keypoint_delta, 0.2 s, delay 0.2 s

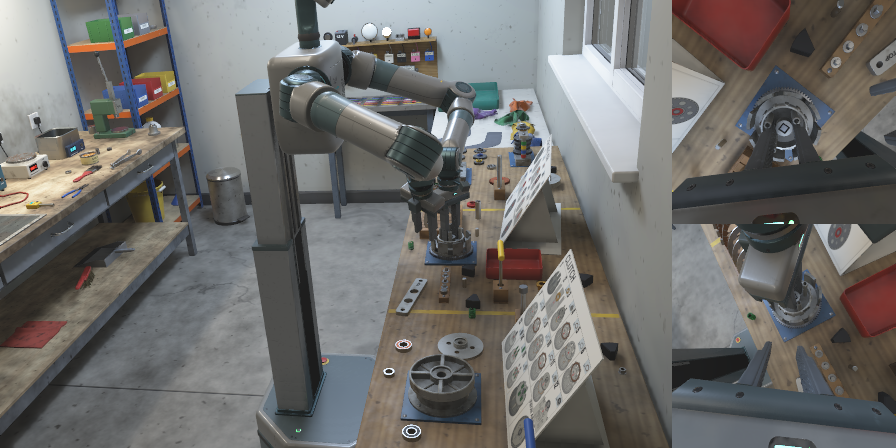R 192 824 1778, 8 92 38, 67 23 -71, 46. L 282 890 1870, 1 100 0, -83 1 -55, 29. Base. Camera 953, -4 40 92, 100 10 0

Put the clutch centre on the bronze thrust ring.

R500500500 L500499499490499496507499507 B500500500
